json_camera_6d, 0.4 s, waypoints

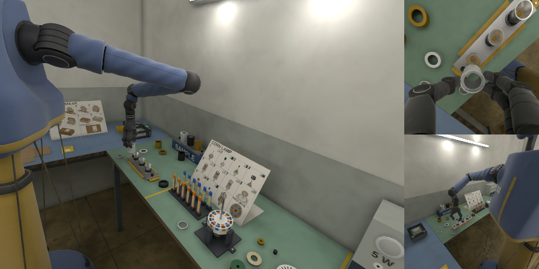R -480 59 1372, -9 93 36, -15 34 -93, 43, tips 0 -33 176, 15 33 178, -15 32 178. Base. Camera 730, 10 -93 -36
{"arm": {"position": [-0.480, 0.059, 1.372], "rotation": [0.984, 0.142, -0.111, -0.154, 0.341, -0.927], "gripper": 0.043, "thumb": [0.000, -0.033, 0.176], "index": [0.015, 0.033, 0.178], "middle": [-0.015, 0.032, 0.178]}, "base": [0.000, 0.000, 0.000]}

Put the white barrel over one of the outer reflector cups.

{"arm": {"position": [-0.449, 0.068, 1.370], "rotation": [0.983, 0.144, -0.112, -0.156, 0.341, -0.927], "gripper": 0.028, "thumb": [0.000, -0.014, 0.170], "index": [0.015, 0.017, 0.174], "middle": [-0.015, 0.017, 0.174]}, "base": [0.000, 0.000, 0.000]}
